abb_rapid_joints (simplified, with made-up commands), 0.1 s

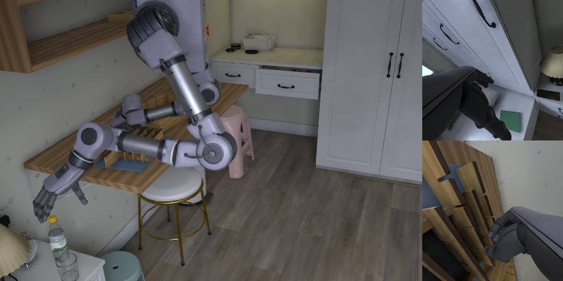R joints -25 0 101 -47 -53 21, 298 -389 973, -17 -58 -80, 98 -21 -5, 15, tips 15 32 124, 22 62 125, 5 62 125, -11 39 66, -27 38 60. L joints -34 20 134 -10 -69 49, 306 367 1099, 7 -2 -100, -86 -51 -5, 96, tips 15 12 123, 26 -105 124, 5 -106 125, -16 -106 122, -40 -102 103. Torso joints 707. Base. Camera -145 1328 1757, 4 -90 -44, -100 -2 -4
T_ROB_R: MoveAbsJ [-24.6,0.1,100.5,-47.3,-53.1,20.6], v10, fine, tool0;
T_ROB_R: g_MoveTo 15.0;
T_ROB_R: Set_thumb [15.0,31.7,124.4];
T_ROB_R: Set_index [21.7,61.6,125.3];
T_ROB_R: Set_middle [5.0,61.9,125.4];
T_ROB_R: Set_ring [-11.3,39.5,65.8];
T_ROB_R: Set_little [-27.1,37.9,59.7];
T_ROB_L: MoveAbsJ [-34.2,20.3,134.4,-10.4,-68.5,49.5], v10, fine, tool0;
T_ROB_L: g_MoveTo 96.0;
T_ROB_L: Set_thumb [15.0,12.0,123.1];
T_ROB_L: Set_index [25.9,-105.4,124.4];
T_ROB_L: Set_middle [5.0,-106.2,125.3];
T_ROB_L: Set_ring [-16.1,-106.3,121.7];
T_ROB_L: Set_little [-39.7,-102.0,103.2];
Set_torso [706.5];
Set_base [0.0,0.0,0.0];

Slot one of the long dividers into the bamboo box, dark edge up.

T_ROB_R: MoveAbsJ [-23.8,-2.9,100.1,-49.7,-53.0,19.8], v150, fine, tool0;
T_ROB_R: g_MoveTo 15.2;
T_ROB_R: Set_thumb [15.1,31.8,124.2];
T_ROB_R: Set_index [21.6,61.5,125.0];
T_ROB_R: Set_middle [5.0,61.4,125.7];
T_ROB_R: Set_ring [-11.3,39.5,65.9];
T_ROB_R: Set_little [-26.9,38.1,59.3];
T_ROB_L: MoveAbsJ [-34.2,20.2,134.4,-10.4,-68.5,49.4], v10, fine, tool0;
Set_base [-0.1,-0.1,0.0];
